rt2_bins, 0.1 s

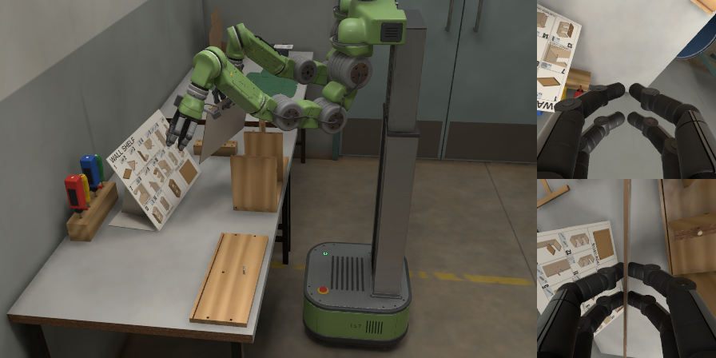R 517 133 332, 26 -1 -97, -94 23 -25, 0, tips 18 -5 145, 18 6 145, -18 5 145, -18 -7 145. L 578 546 379, 41 29 -87, -40 91 11, 4, tips 18 10 146, 18 -10 146, -18 -9 146, -18 9 147. Base. Camera 112 1945 1087, 12 -86 -50, -99 -13 -2

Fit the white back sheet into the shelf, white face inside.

0 125 129 119 127 133 133 255 128 128 128 128 128 128 128 128 128 128 128 128 128 128 128 128 128 128 248 128 128 128 128 128 128 128 128 128 128 128 128 128 128 128
